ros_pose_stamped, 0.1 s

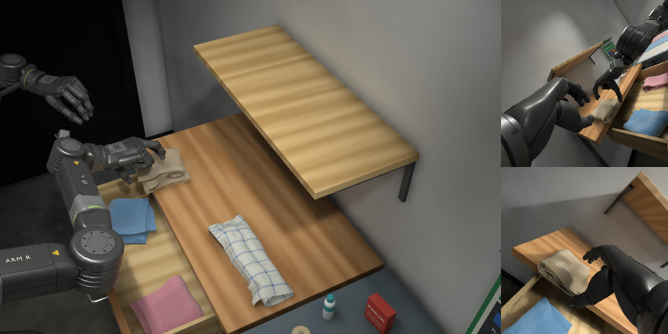R 559 120 836, 42 6 -91, 90 13 43, 85, tips 15 -3 124, 23 97 126, 6 97 125, -10 41 66, -21 39 59. L 459 277 920, 43 -52 -74, -48 56 -67, 26, tips 15 -26 124, 24 -67 125, 6 -67 125, -10 -40 66, -22 -39 59. Base. Camera 348 -911 1771, 32 66 -68, 89 -45 -1
right_pose: {position: {x: 0.5587, y: 0.1196, z: 0.8357}, orientation: {x: 0.639, y: 0.738, z: 0.164, w: 0.143}}
right_gripper: {position: 0.0851}
right_thumb: {thumb_x: 0.0154, thumb_y: -0.0034, thumb_z: 0.1242}
right_index: {index_x: 0.0234, index_y: 0.0967, index_z: 0.1256}
right_middle: {middle_x: 0.0062, middle_y: 0.0968, middle_z: 0.1254}
right_ring: {ring_x: -0.0095, ring_y: 0.0405, ring_z: 0.0659}
right_little: {little_x: -0.0214, little_y: 0.0391, little_z: 0.0594}
left_pose: {position: {x: 0.4591, y: 0.2769, z: 0.9201}, orientation: {x: -0.323, y: 0.875, z: -0.339, w: 0.120}}
left_gripper: {position: 0.0261}
left_thumb: {thumb_x: 0.0150, thumb_y: -0.0260, thumb_z: 0.1244}
left_index: {index_x: 0.0238, index_y: -0.0672, index_z: 0.1253}
left_middle: {middle_x: 0.0062, middle_y: -0.0671, middle_z: 0.1249}
left_ring: {ring_x: -0.0101, ring_y: -0.0403, ring_z: 0.0657}
left_little: {little_x: -0.0216, little_y: -0.0391, little_z: 0.0593}
base: {forward: 0.0000, left: 0.0000, turn_left: 0.000}

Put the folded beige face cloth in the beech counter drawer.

right_pose: {position: {x: 0.5547, y: 0.1236, z: 0.8261}, orientation: {x: 0.644, y: 0.718, z: 0.195, w: 0.176}}
right_gripper: {position: 0.0849}
right_thumb: {thumb_x: 0.0154, thumb_y: -0.0033, thumb_z: 0.1242}
right_index: {index_x: 0.0234, index_y: 0.0969, index_z: 0.1255}
right_middle: {middle_x: 0.0061, middle_y: 0.0964, middle_z: 0.1254}
right_ring: {ring_x: -0.0095, ring_y: 0.0406, ring_z: 0.0652}
right_little: {little_x: -0.0212, little_y: 0.0391, little_z: 0.0593}
left_pose: {position: {x: 0.4592, y: 0.2768, z: 0.9201}, orientation: {x: -0.323, y: 0.875, z: -0.339, w: 0.120}}
left_thumb: {thumb_x: 0.0150, thumb_y: -0.0260, thumb_z: 0.1242}
left_index: {index_x: 0.0239, index_y: -0.0671, index_z: 0.1253}
left_ring: {ring_x: -0.0102, ring_y: -0.0402, ring_z: 0.0657}
left_little: {little_x: -0.0211, little_y: -0.0390, little_z: 0.0585}
